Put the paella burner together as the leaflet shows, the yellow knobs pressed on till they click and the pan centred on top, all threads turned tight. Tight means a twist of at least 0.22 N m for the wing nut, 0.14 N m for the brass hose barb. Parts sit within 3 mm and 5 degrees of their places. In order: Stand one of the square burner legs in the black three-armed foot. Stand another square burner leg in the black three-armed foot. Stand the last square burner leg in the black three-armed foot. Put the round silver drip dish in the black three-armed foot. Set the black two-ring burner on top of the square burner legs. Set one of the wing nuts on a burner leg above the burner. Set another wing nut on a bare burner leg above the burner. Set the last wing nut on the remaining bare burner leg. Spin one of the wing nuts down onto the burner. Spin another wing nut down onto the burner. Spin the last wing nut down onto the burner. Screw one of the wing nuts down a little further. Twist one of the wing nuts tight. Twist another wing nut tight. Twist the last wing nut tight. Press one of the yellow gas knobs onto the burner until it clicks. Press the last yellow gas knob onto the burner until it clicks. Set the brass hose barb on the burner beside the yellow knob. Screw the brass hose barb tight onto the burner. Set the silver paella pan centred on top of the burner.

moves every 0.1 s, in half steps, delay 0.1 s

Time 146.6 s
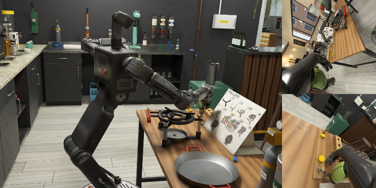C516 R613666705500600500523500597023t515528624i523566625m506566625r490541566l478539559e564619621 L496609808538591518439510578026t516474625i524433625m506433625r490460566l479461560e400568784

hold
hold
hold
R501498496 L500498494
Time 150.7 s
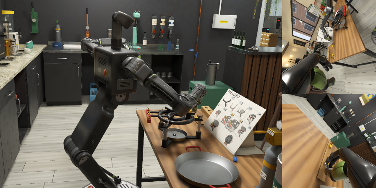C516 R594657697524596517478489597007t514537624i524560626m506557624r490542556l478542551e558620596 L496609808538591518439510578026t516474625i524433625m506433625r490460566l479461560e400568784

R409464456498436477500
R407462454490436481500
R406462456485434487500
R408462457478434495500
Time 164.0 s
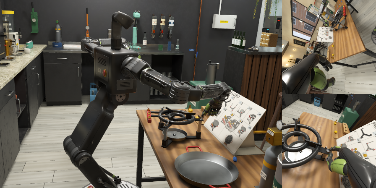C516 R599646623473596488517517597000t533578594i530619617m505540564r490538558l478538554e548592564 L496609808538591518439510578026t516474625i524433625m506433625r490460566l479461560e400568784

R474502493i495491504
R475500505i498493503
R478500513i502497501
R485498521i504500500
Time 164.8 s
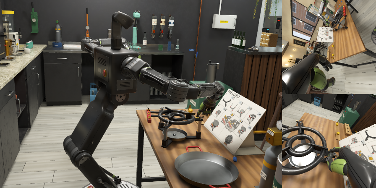C516 R592646627473596487517518597000t533578594i528609622m505540564r490538558l478538554e546590561 L496609808538591518439510578026t516474625i524433625m506433625r490460566l479461560e401568784

hold
Ri500504499
R500498500i500504498
R502498501i500504498
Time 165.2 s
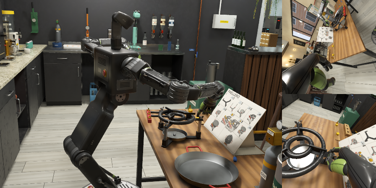C516 R593646628473596488517517597000t533578594i529608623m505540564r490538558l478538554e547591563 L496608808538591518439510578026t516474625i524433625m506433625r490460566l479461560e400568784

R508498507i500504498
R515498513i500505498
R521498513
R526498507i499505498
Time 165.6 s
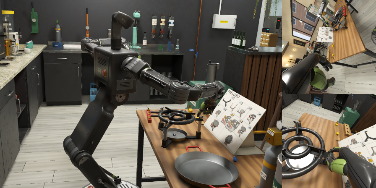C516 R594646629473595487517518597000t533578594i530608622m505540564r490538558l478538554e548593564 L496608808538591518439510578026t516474625i524433625m506433625r490460566l479461560e400568784

R525498498i498506498
R526498491
R521500481
R517500475i496501500
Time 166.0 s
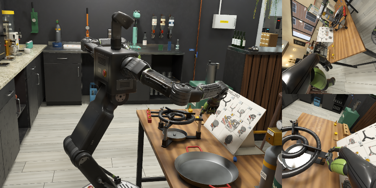C516 R599646630473595488517517597000t533578594i531613620m505540564r490538558l478538554e551595567 L496609808538591518439510578026t516474625i524433625m506433625r490460566l479461560e400568784

R508500470
R498498469
R489498472i498496502
R483498477i499495502
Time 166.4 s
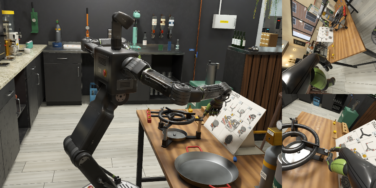C516 R601646624473596488517517597000t533578594i528617619m505540564r490538558l478538554e550594566 L496609808538591518439510578026t516474625i524433625m506433625r490460566l479461560e400568784

R477498483i500493503
R472500489i500492503
R470500498
R469500505i501492503
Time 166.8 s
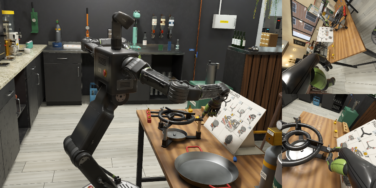C516 R597646621474596488518517597000t533578594i526614620m505540564r490538558l478538554e547590562 L496609808538591518439510578026t516474625i524433625m506433625r490460566l479461560e400568784

R473500513
R476500519i502495502
R486498525i503498501
R494498529i504500500
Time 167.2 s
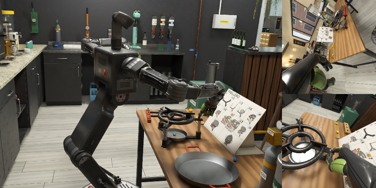C516 R592646623473596488518518597000t533578594i525606623m505540564r490538558l478538554e545588560 L496608808538591518439510578026t516474625i524433625m506433625r490460566l479461560e401568784

R502498528i504500500
R509498523i504504498
R517498520i504506498
R521498515i502508497
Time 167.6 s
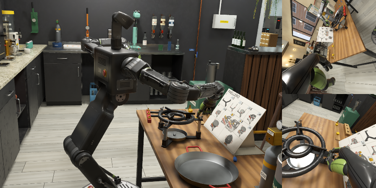C516 R593646628473595487518518597000t533578594i529601624m505540564r490538558l478538554e547592563 L496608808538591518439510578026t516474625i524433625m506433625r490460566l479461560e401568784

R525498508i501509497
R528498501i501510496
R529498494i498509497
R526498485i496508497
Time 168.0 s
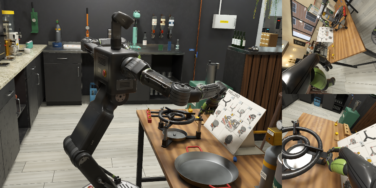C516 R597646630473595487517518597000t533578594i534605622m505540564r490538558l478538554e550595567 L496608808538591518439510578026t516474625i524433625m506433625r490460566l479461560e400568784

R520498477i494506498
R515498473i493505499
R508500470i492504499
R501502472i491504499
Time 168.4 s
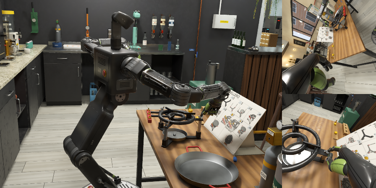C516 R600646626473595488516517597000t533578594i535612620m505540564r490538558l478538554e551595567 L496608808538591518439510578026t516474625i524433625m506433625r490460566l479461560e400568784

R492500475
R487500481
R490500487i492497502
Ri494495503
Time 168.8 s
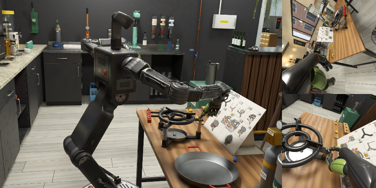C516 R598646623473596488516517597000t533578594i530620617m505540564r490538558l478538554e548593564 L496609808538591518439510578026t516474625i524433625m506433625r490460566l479461560e400568784

Ri495492504
Ri496490505
Ri497489505
R495500490i497488505
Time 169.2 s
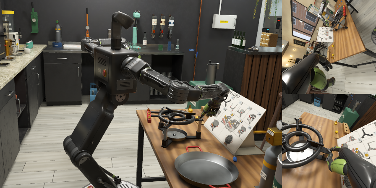C516 R597646623473596488517517597000t533578594i528620617m505540564r490538558l478538554e547592563 L496609808538591518439510578026t516474625i524433625m506433625r490460566l479461560e400568784

R485502490i497487505
R477502493i498486506
R474502499i499486505
R477504509i499486505
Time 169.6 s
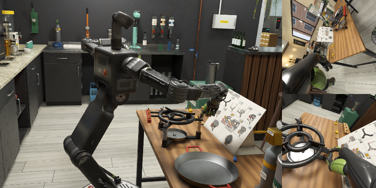C516 R595646622474596488517517597000t533578594i525614620m505540564r490538558l478538554e546590561 L496609808538591518439510578026t516474625i524433625m506433625r490460566l479461560e401568784

R480504517
R492500525i503500500
R501498527i504508498
R509498523i504509497
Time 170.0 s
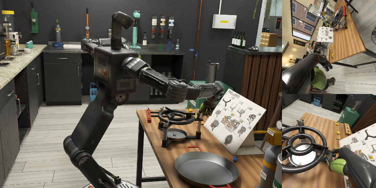C516 R592647626473596488518518597000t533578594i526601624m505540564r490538558l478538554e546591562 L496608808538591518439510578026t516474625i524433625m506433625r490460566l479461560e401568784

R514498520i503509497e517510517
R520498517i501509497e516514519
R524496512i500508497e516516519
R529498504i499506498
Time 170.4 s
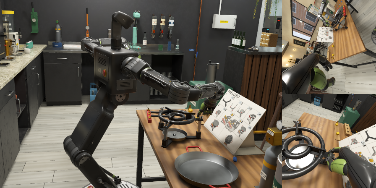C516 R594647630473595487517518597000t533578594i530605623m505540564r490538558l478538554e549593564 L496608808538590518439510578026t516474625i524433625m506433625r490460566l479461560e401568784

R528498495i498505498
R526498485i498505497
R522498477i497505498
R515498473i496502499
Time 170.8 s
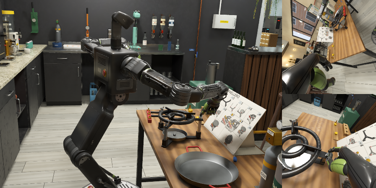C516 R599647629473595487516517597000t533578594i532612620m505540564r490538558l478538554e551595567 L496609808538591518439510578026t516474625i524433625m506433625r490460566l479461560e400568784

R506498471i496501500
R496498470i497499500
R489498472i498498501
R481500479i499496501
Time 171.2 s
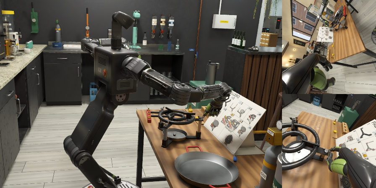C516 R600647624473596488517517597000t533578594i528618617m505540564r490538558l478538554e549593565 L496609808538591518439510578026t516474625i524433625m506433625r490460566l479461560e400568784

R476500482i500494502
R471498491i500493503
R470498498i501492504
R472500508i501492504
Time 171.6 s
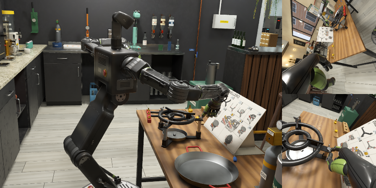C516 R597647621473596488518517597000t533578594i526617617m505540564r490538558l478538554e546590562 L496609808538591518439510578026t516474625i524433625m506433625r490460566l479461560e400568784

R474502515i502492503
R482494511i505492503
R492484503i507492503
R509468502i507492503
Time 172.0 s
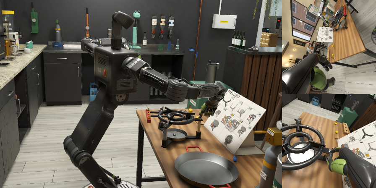C516 R594646623474596489519517597000t533578594i523612620m505540564r490538558l478538554e545588560 L496608808538591518439510578026t516474625i524433625m506433625r490460566l479461560e400568784

R527458505i504493503
R534460506i501500500
R530468508i500504499
R519480506i500505498
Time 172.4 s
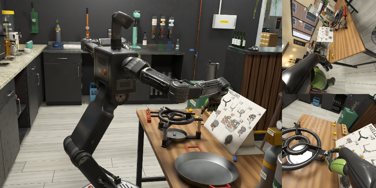C516 R598639624473596488518517597000t533578594i529604623m505540564r490538558l478538554e549591564 L496608808538591518439510578026t516474625i524433625m506433625r490460566l479461560e400568784

R509492502i499504499
hold
hold
R494508492
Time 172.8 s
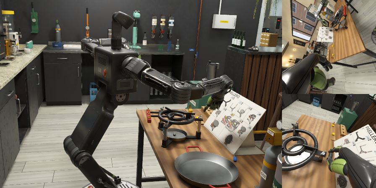C516 R601636625473596488518518597000t533578594i529610622m505540564r490538558l478538554e551592566 L496609808538591518439510578026t516474625i524433625m506433625r490460566l479461560e400568784

R492522488
R489532488
R489534491
R494532495
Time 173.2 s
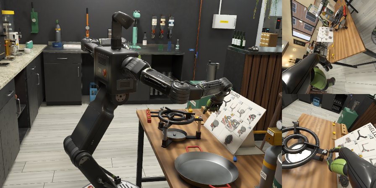C516 R600641623473596488518518597000t533578594i529610622m505540564r490538558l478538554e549592565 L496609808538591518439510578026t516474625i524433625m506433625r490460566l479461560e400568784

R494526498
R488516495
R482504490
R475498492
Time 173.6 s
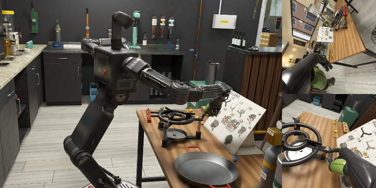C516 R599647622473595488517518597000t533578594i529610622m505540564r490538558l478538554e548593564 L496609808538591518439510578026t516474625i524433625m506433625r490460566l479461560e400568784

R473496501
R475498508
R478498513
R483500520i502501499
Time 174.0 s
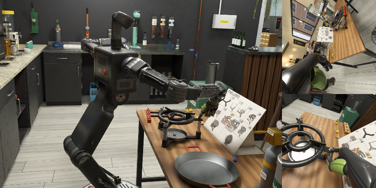C516 R594646622474596488518517597000t533578594i527610622m505540564r490538558l478538554e545589561 L496608808538591518439510578026t516474625i524433625m506433625r490460566l479461560e400568784

R489498525
R496498526
R503498527i502503499
R510498525
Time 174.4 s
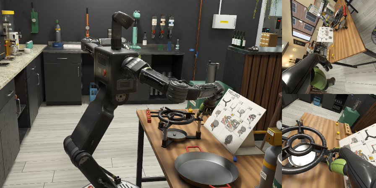C516 R592647627473595487518518597000t533578594i528606622m505540564r490538558l478538554e547591562 L496608808538591518439510578026t516474625i524433625m506433625r490460566l479461560e401568784

R517498520i502505498
R524498512i501507497
R528498508
R528498501
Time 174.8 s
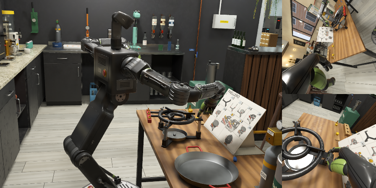C516 R595647630473595487517518597000t533578594i530605623m505540564r490538558l478538554e549594565 L496608808538591518439510578026t516474625i524433625m506433625r490460566l479461560e400568784

R526498491i499507498
R524498481i498505498
R518498476
R509498474i496500500
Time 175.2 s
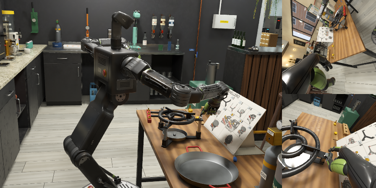C516 R600647628473595488517517597000t533578594i532615619m505540564r490538558l478538554e551596568 L496609808538591518439510578026t516474625i524433625m506433625r490460566l479461560e400568784

R502498470i496501500
R492500472i496499501
R485500474
R480498480i498496502
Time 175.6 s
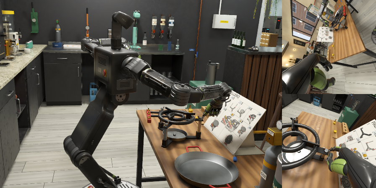C516 R600647624473596488517517597000t533578594i529619617m505540564r490538558l478538554e549595566 L496609808538591518439510578026t516474625i524433625m506433625r490460566l479461560e400568784

R475498486i499493503
R471500494i500492504
R469500499i500491504
R472500508i503490504
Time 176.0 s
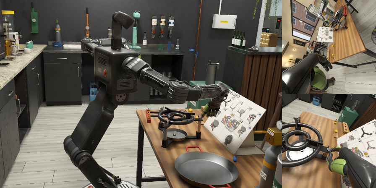C516 R596646622474596488519517597000t533578594i524619617m505540564r490538558l478538554e545590561 L496609808538591518439510578026t516474625i524433625m506433625r490460566l479461560e400568784

R475500513i506489505
R483490507i508487505
R493478499i509488505
R509464502i509486505
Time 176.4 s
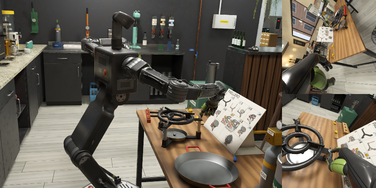C516 R595646623474596489520517596000t533578594i521614619m505540564r490538558l478538554e545589560 L496608808538591518439510578026t516474625i524433625m506433625r490460566l479461560e400568784

R526456507i508486505
R535462509i501500500e528518529
R530472508i499507498
R517484504i499508497
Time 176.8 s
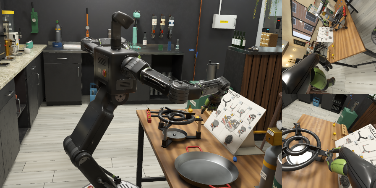C516 R599638624473596488518517597000t533578594i530601624m505540564r490538558l478538554e549592564 L496608808538590518439510578026t516474625i524433625m506433625r490460566l479461560e400568784

Ri499505498
R498496499
hold
R498500499
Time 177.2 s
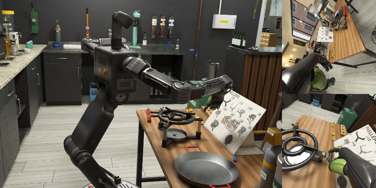C516 R601636625473595488518518597000t533578594i529610621m505540564r490538558l478538554e551592566 L496609808538591518439510578026t516474625i524433625m506433625r490460566l479461560e400568784

R500512503
R502526504
R500534503
R497538503
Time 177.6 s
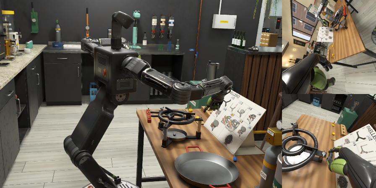C516 R602639625473595488518518597000t533578594i529610621m505540564r490538558l478538554e551594567 L496609808538591518439510578026t516474625i524433625m506433625r490460566l479461560e400568784

R496534502
R496526499
R496514489
R496504480
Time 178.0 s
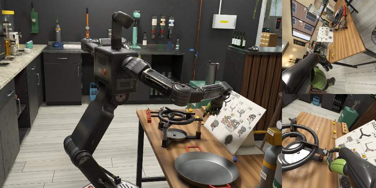C516 R601646626473595487518518597000t533578594i529610621m505540564r490538558l478538554e551596567 L496609808538591518439510578026t516474625i524433625m506433625r490460566l479461560e400568784

R490498478
R483498480
R478498486
R475498492
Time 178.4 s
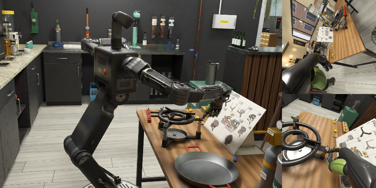C516 R599647622473596488518518597000t533578594i529610621m505540564r490538558l478538554e548593563 L496609808538591518439510578026t516474625i524433625m506433625r490460566l479461560e400568784

R474498499
R475498505
R478498510500500500500i502499501
R483496514i503499501
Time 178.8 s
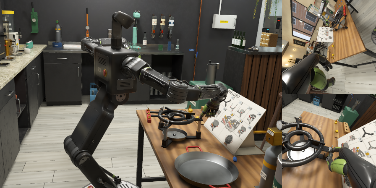C516 R595647622473596488518517597000t533578594i526611621m505540564r490538558l478538554e546590561 L496609808538591518439510578026t516474625i524433625m506433625r490460566l479461560e400568784

R492486509i504499500
R502474501
R519462503i505501499
R533456507i503503499
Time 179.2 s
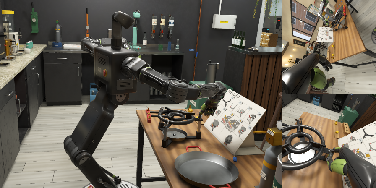C516 R594645623473596487518518597000t533578594i528607623m505540564r490538558l478538554e545589561 L496608808538591518439510578026t516474625i524433625m506433625r490460566l479461560e400568784

R536462510i500502499
R529470506i498501500
R516482503
Ri499500500
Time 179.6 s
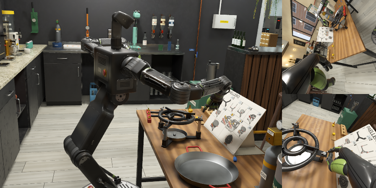C516 R601637625473596488518517597000t533578594i530610621m505540564r490538558l478538554e550593566 L496609808538591518439510578026t516474625i524433625m506433625r490460566l479461560e400568784

R498498499
hold
hold
B500500494
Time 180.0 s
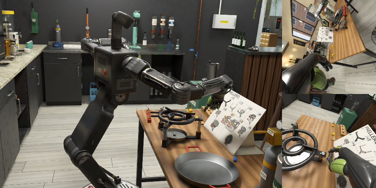C516 R602636625473596488518518597000t533578594i529610621m505540564r490538558l478538554e551593567 L496608808538591518439510578026t516474625i524433625m506433625r490460566l479461560e400568784

B500500482
B501500469
B501499457
B501499447
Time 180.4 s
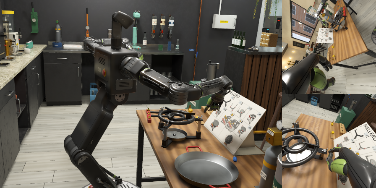C516 R599636616473596489524518595000t533578594i529610621m505540564r490538558l478538554e543593559 L505609805540591516444510582026t516474625i524433625m506433625r490460566l479461560e411568789

B501499438
B501499431
B501499425
B501499423
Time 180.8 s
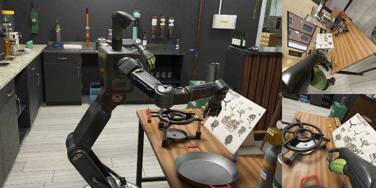C516 R590636594471596494539518590000t533578594i529610621m505540564r490538558l478538554e527593549 L528609796541591509458510590026t516474625i524433625m506433625r490460566l479461560e430568795

B501499423
B501499425
B501499429
B501499435
